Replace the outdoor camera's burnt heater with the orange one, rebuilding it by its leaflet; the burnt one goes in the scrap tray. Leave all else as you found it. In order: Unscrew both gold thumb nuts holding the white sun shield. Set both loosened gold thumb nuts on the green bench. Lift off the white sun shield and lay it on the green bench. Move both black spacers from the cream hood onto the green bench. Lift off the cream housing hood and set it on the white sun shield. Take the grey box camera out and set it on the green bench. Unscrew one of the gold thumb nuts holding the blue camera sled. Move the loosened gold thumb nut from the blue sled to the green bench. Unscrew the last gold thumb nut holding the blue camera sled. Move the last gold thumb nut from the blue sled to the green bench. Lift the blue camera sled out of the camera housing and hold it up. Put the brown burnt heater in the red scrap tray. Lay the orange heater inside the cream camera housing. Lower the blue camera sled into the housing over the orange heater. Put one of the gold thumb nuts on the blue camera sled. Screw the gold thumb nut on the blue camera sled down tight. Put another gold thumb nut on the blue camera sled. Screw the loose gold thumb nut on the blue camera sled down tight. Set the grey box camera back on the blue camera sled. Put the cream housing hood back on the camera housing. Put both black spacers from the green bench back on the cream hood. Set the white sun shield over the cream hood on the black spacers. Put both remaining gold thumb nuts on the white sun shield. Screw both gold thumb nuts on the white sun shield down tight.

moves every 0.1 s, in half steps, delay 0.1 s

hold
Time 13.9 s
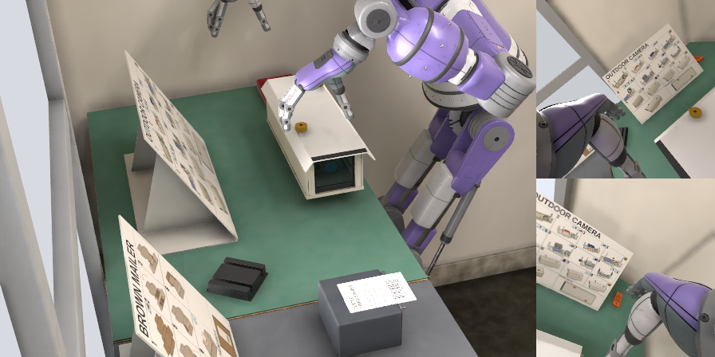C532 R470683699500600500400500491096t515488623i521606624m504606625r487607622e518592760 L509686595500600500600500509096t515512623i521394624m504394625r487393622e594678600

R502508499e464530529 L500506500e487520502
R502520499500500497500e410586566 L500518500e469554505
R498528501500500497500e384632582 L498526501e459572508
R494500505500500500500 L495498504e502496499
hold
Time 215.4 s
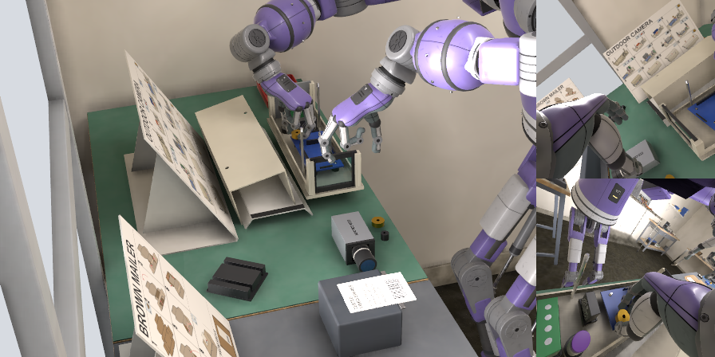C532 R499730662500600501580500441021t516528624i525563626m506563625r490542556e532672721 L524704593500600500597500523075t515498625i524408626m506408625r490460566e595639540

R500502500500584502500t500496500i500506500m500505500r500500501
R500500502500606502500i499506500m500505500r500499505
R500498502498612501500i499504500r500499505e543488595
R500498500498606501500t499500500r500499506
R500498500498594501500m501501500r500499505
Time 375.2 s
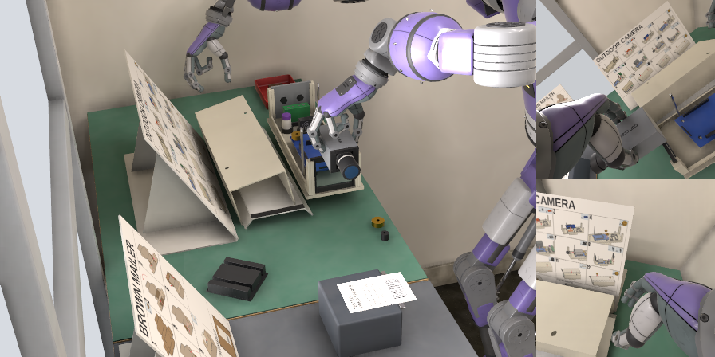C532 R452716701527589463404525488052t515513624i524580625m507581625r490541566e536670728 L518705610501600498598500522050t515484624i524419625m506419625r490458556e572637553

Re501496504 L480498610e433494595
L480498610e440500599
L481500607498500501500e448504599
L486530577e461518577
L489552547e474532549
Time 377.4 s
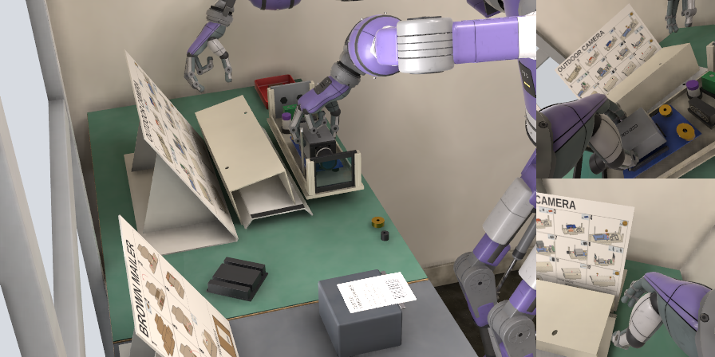C532 R452716701527589463404524488052t515513624i524580625m507581625r490541566e536669728 L510723642501600495598500522050t515485624i524420625m506420624r490458556e554648582

hold
hold
hold
hold
hold
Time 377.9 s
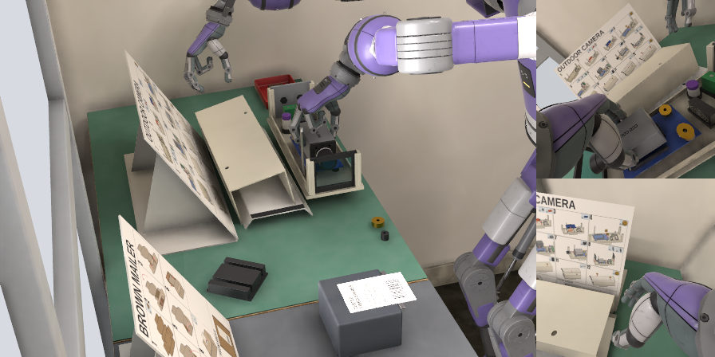C532 R452716701527589463404524488052t515513624i524580625m507581625r490541566e536669728 L510723642501600496598500522050t515485624i524420625m506420625r490458556e554648582

L502496499
hold
hold
hold
hold
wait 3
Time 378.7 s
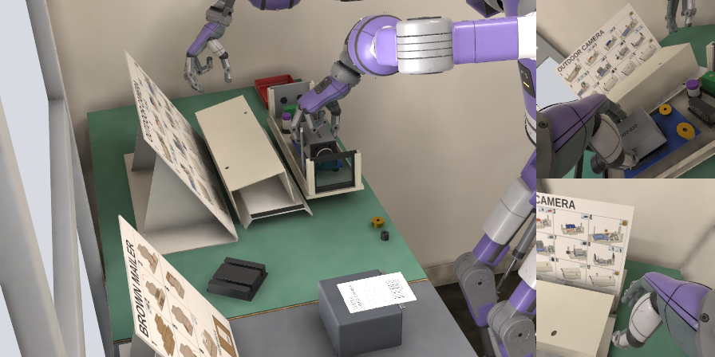C532 R452716701527589463404524488052t515513624i524580625m507581625r490541566e536669728 L510723642502600496598499522050t515485624i524420625m506420625r490458556e554648581

hold
hold
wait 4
L500500502500500498500
L498504501499502496500
L498506501
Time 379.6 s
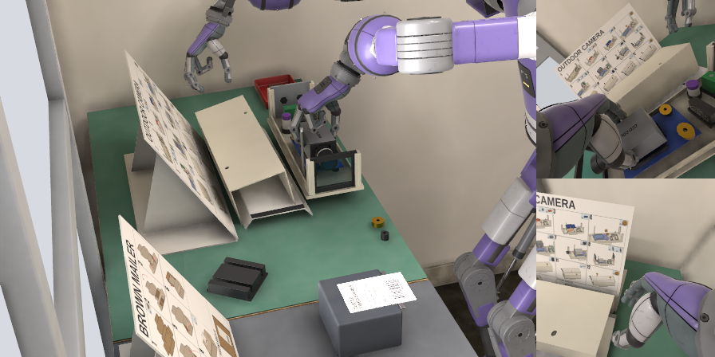C532 R452716701527589463404524488052t515513624i524580625m507581625r490541566e536669728 L510723642502600496598499522050t515485624i524420625m506420625r490458556e554648582

L498510500499502498500
L498514500
L498498500500500500500i498515498m501514497r500499499
hold
L498498500
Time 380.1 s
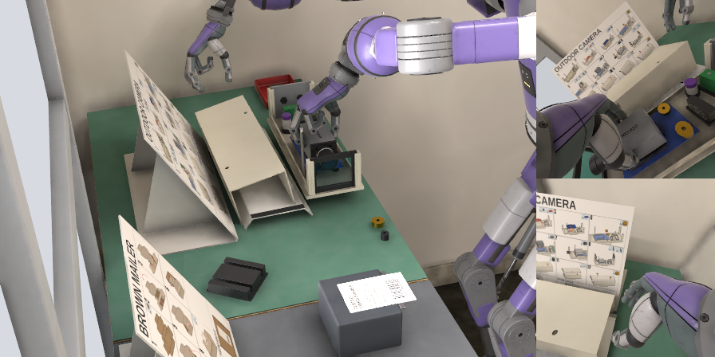C532 R452716701527589463404525488052t515513624i524580625m507581625r490541566e536669728 L510723642503600495598498521050t515485624i524420625m506420625r490457556e554648582

hold
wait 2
L498498500
L496496499
hold
hold
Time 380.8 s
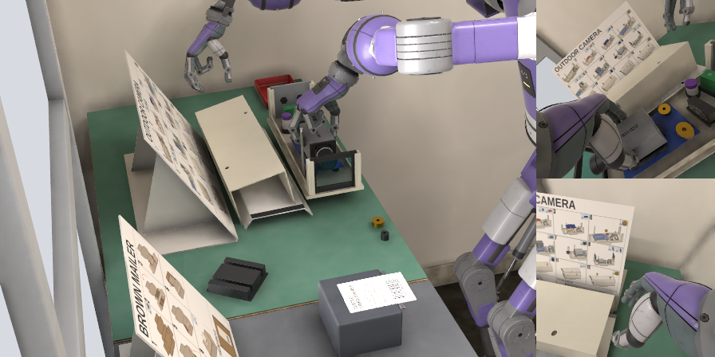C532 R452716701527589463404524488052t515513624i524580625m507581625r490541566e536669728 L510723642504600495598497521050t515485624i523420626m507420625r490457555e554648582

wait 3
L498500500500500500500
L499504498
L499508498500498500500
L499510498
L499514498
L498498500
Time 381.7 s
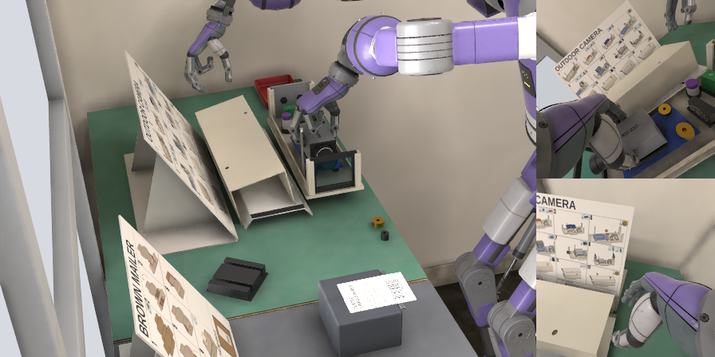C532 R452716701527589463404524488052t515513624i524580625m507581625r490541566e536669728 L510723642503600495598498522050t515486624i523421625m507421625r490457555e554649582

hold
L496498499
hold
hold
hold
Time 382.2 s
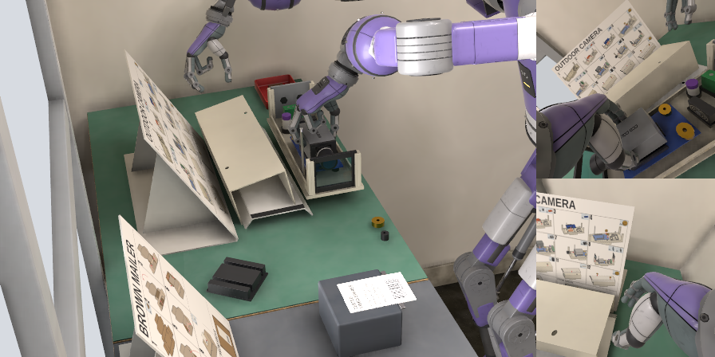C532 R452716701527589463404524488052t515513624i524580625m507581625r490541566e536669728 L510723642504600495597497522050t515486624i523421626m507421625r490457555e554649582

L497496497
L497494497
hold
hold
hold
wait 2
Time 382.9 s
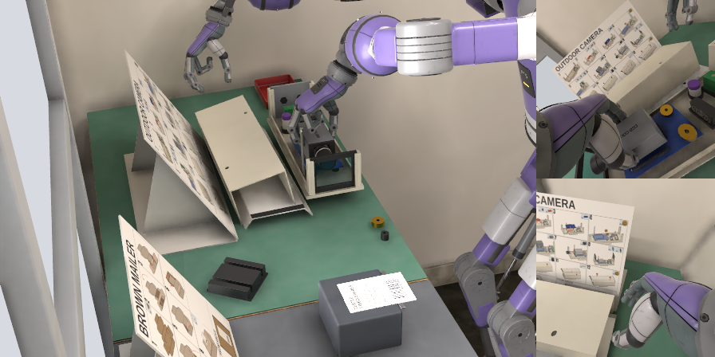C532 R452716701527589463404524488052t515513624i524580625m507581625r490541566e536669728 L509723642504600495597497522050t515485624i523420626m507420625r490457555e554648582

L504498501499500504500
L506498501497500505500
L507496504496500507500
L507496504496500507500
hold
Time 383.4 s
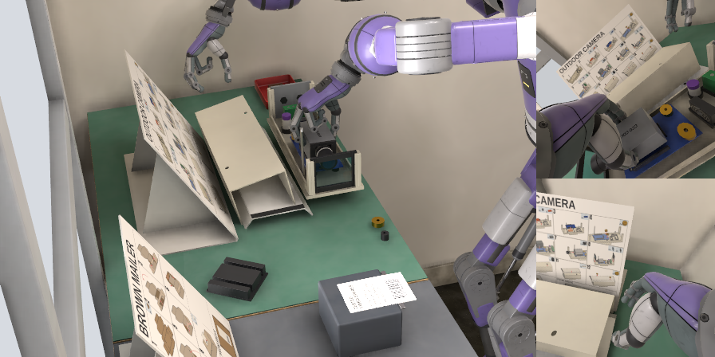C532 R452716701527589463404524488052t515513624i524580625m507581625r490541566e536669728 L510722642499600493597503522050t515485624i523420626m507420625r490457555e554648583

hold
hold
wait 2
L500500502
L500504500
L500508500
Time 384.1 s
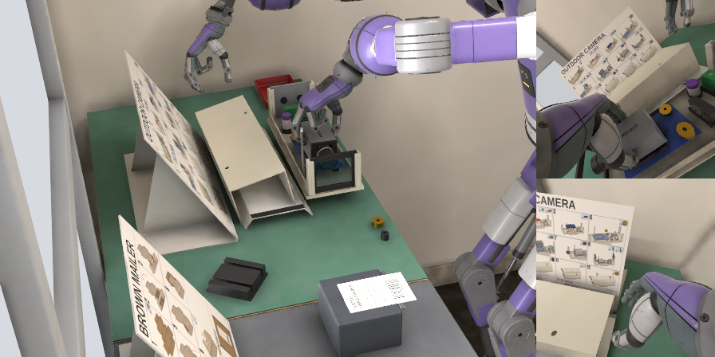C532 R452716701527589463404524488052t515513624i524580625m507581625r490541566e536669728 L510723642499600492597503522050t515485624i523420626m507420625r490457555e554648583

L500508500
L500508500
L500512500t504466491m499514496
L498498500
hold
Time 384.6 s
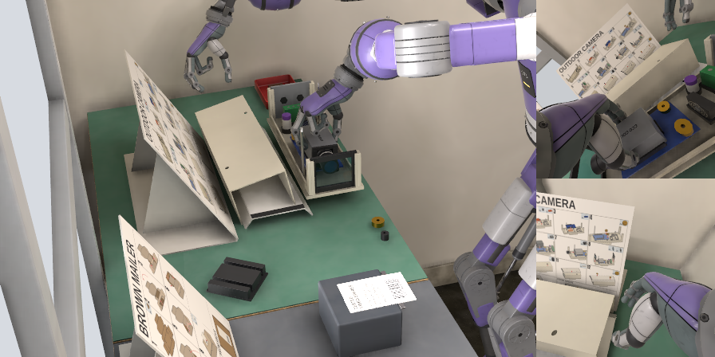C532 R452716701527589463404525488052t515513624i524580625m507581625r490541566e536669728 L510724642499600493597503522050t515485624i523420626m507420625r490457555e554650583

hold
hold
hold
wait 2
L500498500499500504500
L500498500499500506500
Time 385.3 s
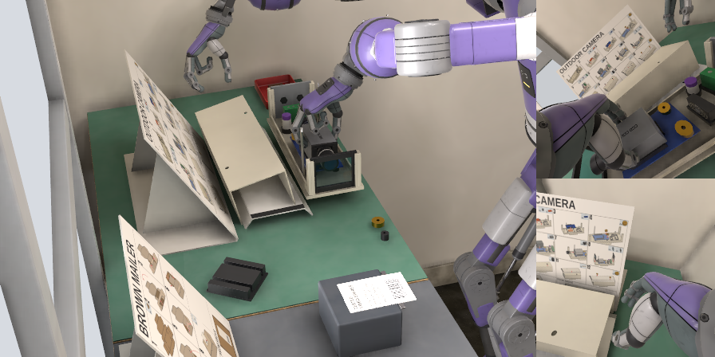C532 R452716701527589463404524488052t515513624i524580625m507581625r490541566e536669728 L511724642498600492597504522050t515485624i523420626m507420625r490457555e554649583

L500498500499500506500
hold
L498500500499498504500
L498502500
L498506500500500502500
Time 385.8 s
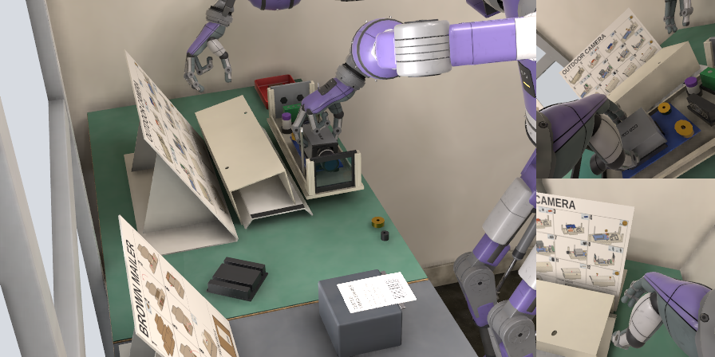C532 R452716701527589463404524488052t515513624i524580625m507581625r490541566e536669728 L511724642495600492597506523050t515485624i523420626m507420625r490457555e554650583

L498506500
L498506500
L498504500
hold
L498504500
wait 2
L500498500500500500500
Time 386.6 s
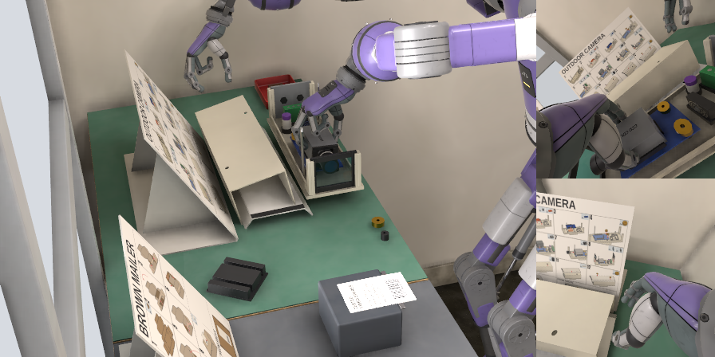C532 R452716701527589463404524488052t515513624i524580625m507581625r490541566e536669728 L511725642495600492597506522050t515485624i523420626m506420625r490457555e554651583

hold
hold
hold
L500498500500500500500
hold
hold
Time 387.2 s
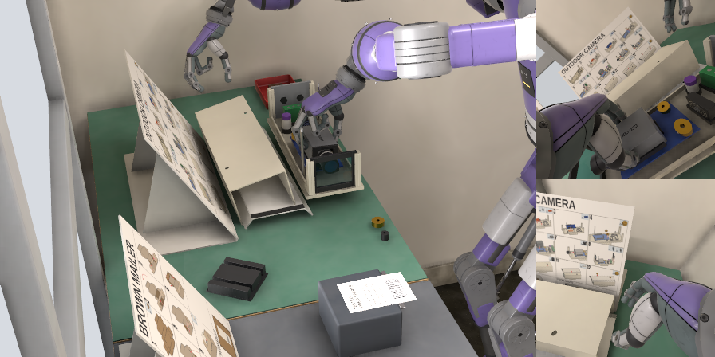C532 R452716701527589463404524488052t515513624i524580625m507581625r490541566e536669728 L511725642496600492597506522050t515485624i523420626m506420625r490457555e554650583

hold
L500500500t502473494i500512498m499512497
Lt501489499i500505500m500504500
Lt500501500i500499500m500499500
Lt500501500
Lt500502500i499498500m500499500
Lt500502500i500498500m500498500
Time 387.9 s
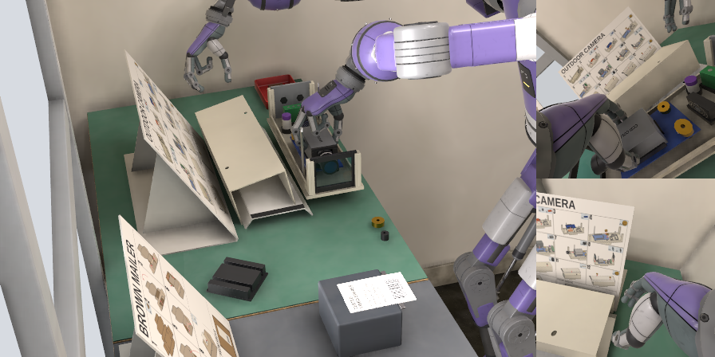C532 R452716701527589463404525488052t515513624i524580625m507581625r490541566e536669728 L511725642496600492597506522055t515488624i523417626m506418626r490457555e554651583

Lt500505500i500495500m500495500r500501501
Lt500510500i500491500m500490500r500502505
Lt500507500i500494500m500493500r500502507
Li500498500m500498500r500502508
hold
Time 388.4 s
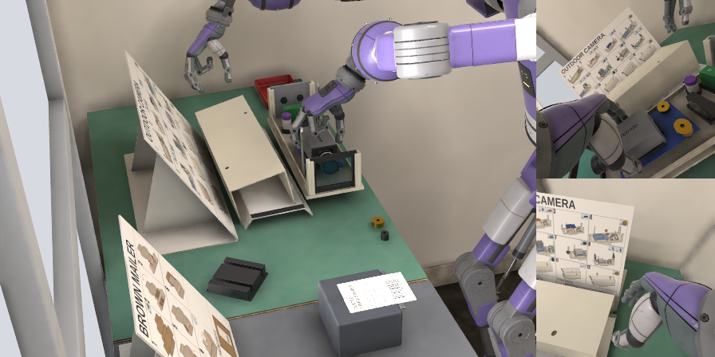C532 R452716701527589463404525488052t515513624i524580625m507581625r490541566e536669728 L511725642496600492597506522071t515496624i523410626m506409626r490459562e554651583

L500502500r500501503
L498504500500500502500r500500502
L500504500
hold
L502498500
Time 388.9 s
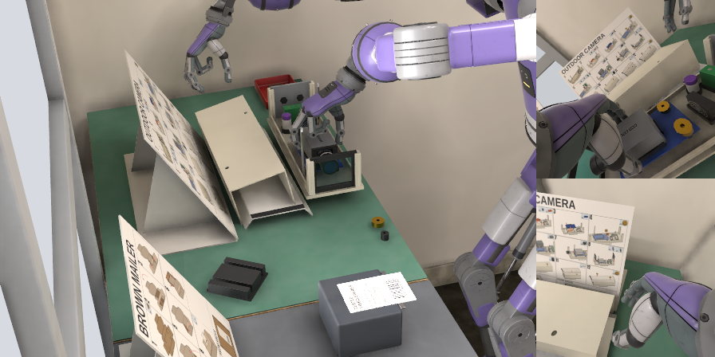C532 R452716701527589463404525488052t515513624i524580625m507581625r490541566e536669728 L511726642495600492597507522071t515496624i523410626m506410626r490460566e554651583

L502498500
L502498500
hold
hold
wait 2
L500480498
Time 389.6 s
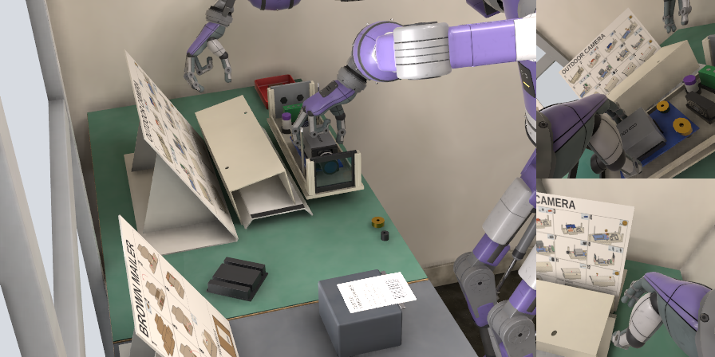C532 R452716701527589463404524488052t515513624i524580625m507581625r490541566e536669728 L511725642495600492597507522071t515496624i523411626m506410626r490460566e554651583

L500458500
L500438500
L499430498t500496500m500503499e508456492
L491420486506496499500t500494500i500506499m500505499e516450475
L480418471513494497500i500509500m500505500
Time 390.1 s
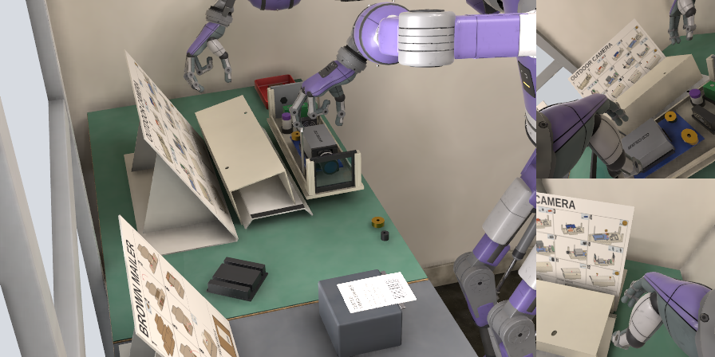C532 R452716701527589463404525488052t515513624i524580625m507581625r490541566e536669728 L510710641495600493597506523066t515493624i523412626m506413625r490460566e556642580

L459446439520492494500t500495500i500504499m500505500
L440482412522492493500t500495500i500504500m500505500
L431500398524492493500t500492500i500503500r500500499
L428500395526490494500t500499500i500502500r500500501e537524429
L430500395526490494500t500493500i500504500m500504500r500500499e531520446
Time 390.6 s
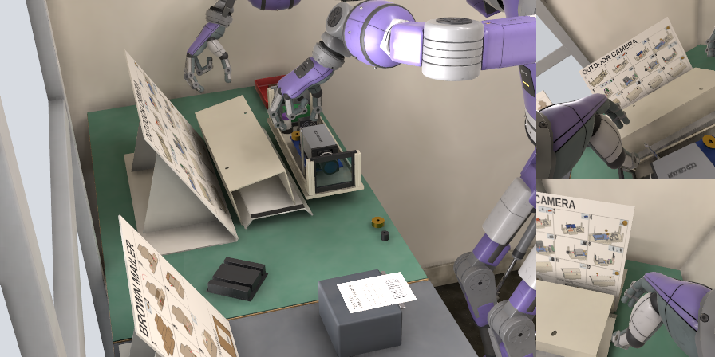C532 R452716701527589463404524488052t515513624i524580625m507581625r490541566e536669728 L496703621501599513595495531050t515485624i523420625m506420625r490460566e564644561

R500502500 L431502400526490494500t500502500i501500500m500500501r500500501e524524460
R500512500 L432516402526490494500i500499500m500499500e517536471
R500528500 L439542410528490494500i500498500e508550481
R500538500 L457576437526490494500e502558492
R500538500 L477600466522492495500e500562500
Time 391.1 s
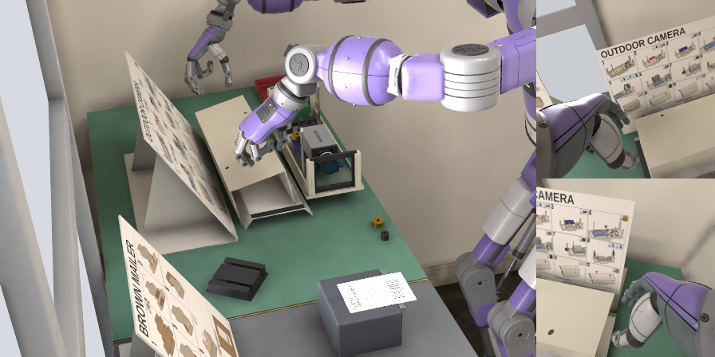C532 R452722701527589463404525488052t515513624i524580625m507581625r490541566e536671728 L480714598505592539591480536052t515487624i524420625m506419625r490460567e568654555

R500536500 L492598490515494497500
R500532500 L499576498511494498500
R500522500 L501542502506496499500
L500516500
R500500500 L500500500
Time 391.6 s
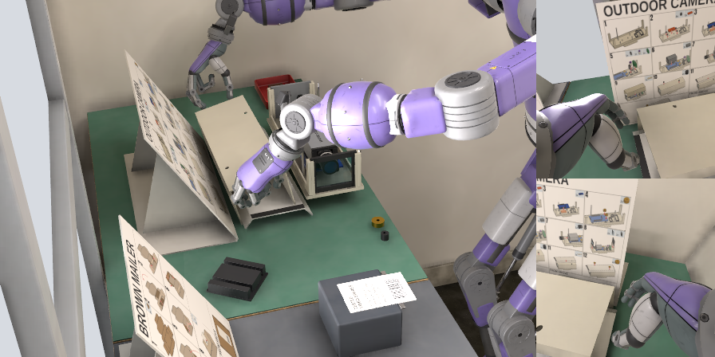C532 R452727701527589463404524488052t515513624i524580625m507581625r490541566e536673726 L480727597505589545590476537052t515487624i524420625m506419625r490460567e568663556

hold
hold
hold
R503500495 L500500508
R505500487 L499500514
R508500483500498502500 L499498520
